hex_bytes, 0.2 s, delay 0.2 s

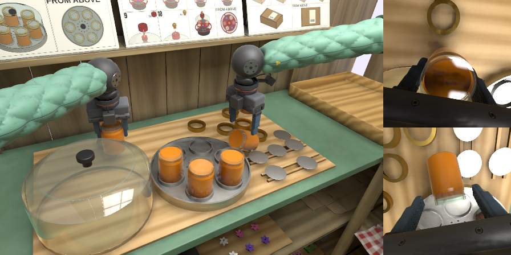R 176 431 701, 9 99 6, 60 0 -80, 82. L -229 450 660, -6 98 20, 96 0 29, 66. Base. Camera 559, 2 54 84, 100 -3 0

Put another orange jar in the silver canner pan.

80080080080080080040C760A3D7D98008008007D2800800800
